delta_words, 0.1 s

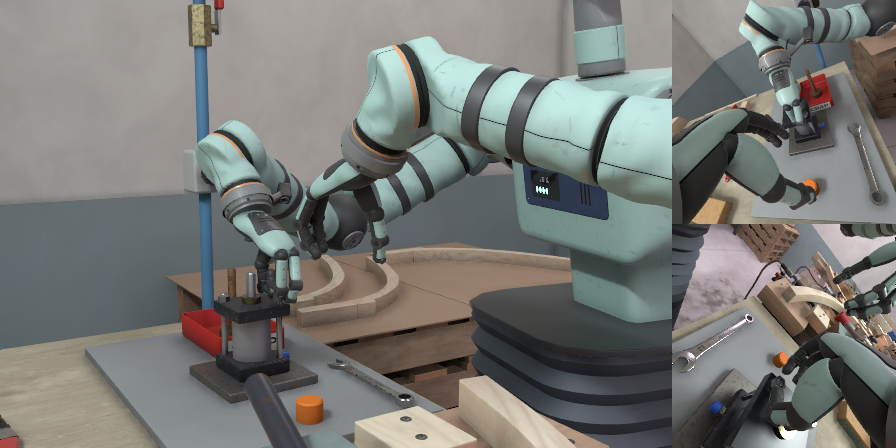R -71 233 887, 0 100 0, 54 0 -84, 11, tips 14 23 90, 15 56 92, 6 37 62. L 12 145 775, 13 97 22, 86 0 -51, 60, tips 12 -3 104, 20 -76 105, 5 -75 105. Base. Camera 346, 0 15 99, 100 0 0

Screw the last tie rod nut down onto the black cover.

R left 1 down 1 away 1 cw 1 close 2t500502500i500497500m500500500 L right 0t500500500i500500500m500500500 B500500500
